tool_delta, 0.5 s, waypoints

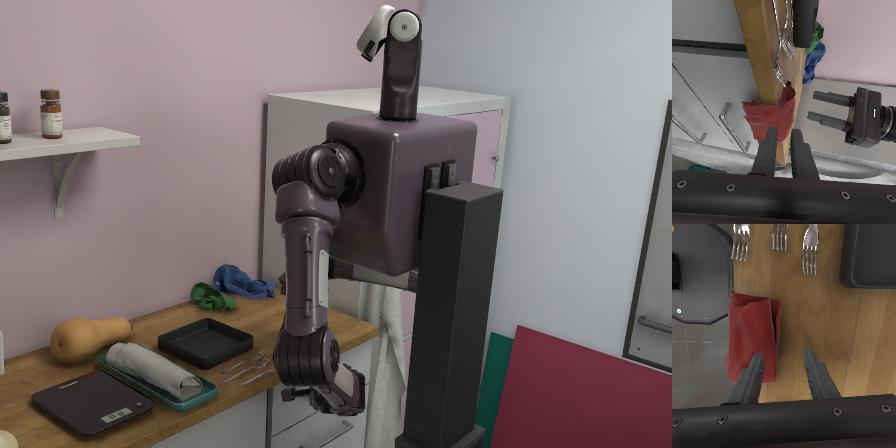R -49 763 1721, -11 99 2, -85 -10 51, 42. L -9 795 1542, -25 21 94, -5 -98 20, 14. Base. Camera 1708, 2 27 96, 100 -6 0

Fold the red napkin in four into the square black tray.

R502485507509501518500 L500500500 B500500500
